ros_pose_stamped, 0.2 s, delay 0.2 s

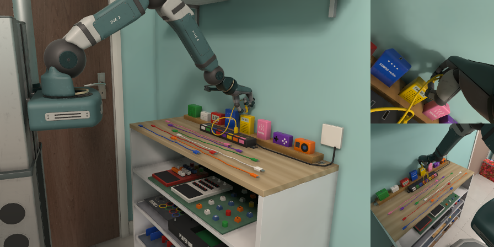R 740 129 113, 35 0 -94, 91 24 34, 1, tips 17 35 106, 19 57 108, 7 45 63. Base. Camera 89 -1000 376, 31 92 -24, 95 -32 1
pose: {position: {x: 0.7395, y: 0.1285, z: 0.1127}, orientation: {x: 0.606, y: 0.775, z: 0.109, w: 0.143}}
gripper: {position: 0.0015}
thumb: {thumb_x: 0.0170, thumb_y: 0.0347, thumb_z: 0.1064}
index: {index_x: 0.0187, index_y: 0.0573, index_z: 0.1084}
middle: {middle_x: 0.0066, middle_y: 0.0450, middle_z: 0.0627}
base: {forward: 0.0000, left: 0.0000, turn_left: 0.000}

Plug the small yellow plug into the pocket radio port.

pose: {position: {x: 0.7427, y: 0.1233, z: 0.1107}, orientation: {x: 0.605, y: 0.776, z: 0.105, w: 0.145}}
gripper: {position: 0.0000}
thumb: {thumb_x: 0.0182, thumb_y: 0.0406, thumb_z: 0.1043}
index: {index_x: 0.0195, index_y: 0.0512, index_z: 0.1052}
